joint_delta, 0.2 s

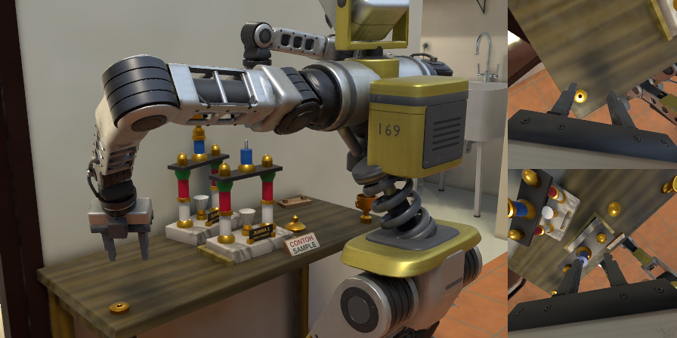R joints 101 18 -82 100 100 -101 117, 390 -19 319, 4 -3 -100, -55 -84 0, 40. L joints 42 102 -73 120 94 -40 -28, 316 394 112, 27 -24 -93, -67 -75 0, 54. Torso joints 366. Base. Camera -617 893 532, 72 -65 -24, -67 -74 -1

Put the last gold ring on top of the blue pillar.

R495585508580480491410500 L473458470425518519381500 B500500500
